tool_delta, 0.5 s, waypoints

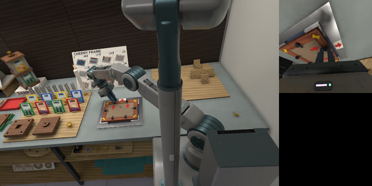R -258 717 833, 39 91 -16, 38 0 92, 12. Base. Camera 768, -8 63 77, 99 13 0

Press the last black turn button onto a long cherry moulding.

R500499502500500500488 B500500500
